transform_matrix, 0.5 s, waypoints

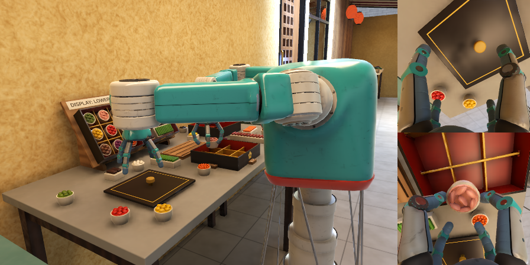R 394 -133 880, 0 0 -100, -38 93 0, 66, tips 0 -43 123, 40 0 123, 0 36 123, -36 0 123. L 502 178 893, 0 0 -100, 0 -100 0, 126, tips 0 73 123, 73 0 123, 0 -73 123, -73 0 123. Base. Camera 12 892 1188, 37 -90 -24, -93 -37 -4
right matrix: -0.925 -0.380 -0.001 0.394 -0.380 0.925 -0.004 -0.133 0.002 -0.004 -1.000 0.880; gripper: 0.066; thumb: 0.000 -0.043 0.123; index: 0.040 0.000 0.123; middle: 0.000 0.036 0.123; ring: -0.036 0.000 0.123
left matrix: 1.000 0.001 -0.003 0.502 0.001 -1.000 -0.002 0.178 -0.003 0.002 -1.000 0.893; gripper: 0.126; thumb: 0.000 0.073 0.123; index: 0.073 0.000 0.123; middle: 0.000 -0.073 0.123; ring: -0.073 0.000 0.123
base: 0.000 0.000 0.000

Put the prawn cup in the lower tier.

right matrix: -0.986 0.169 0.003 0.435 0.169 0.986 -0.004 -0.226 -0.004 -0.003 -1.000 0.870; gripper: 0.053; thumb: 0.000 -0.037 0.122; index: 0.032 -0.002 0.121; middle: 0.000 0.032 0.121; ring: -0.031 0.000 0.121
left matrix: 1.000 0.001 -0.004 0.503 0.001 -1.000 0.000 0.179 -0.004 0.000 -1.000 0.894
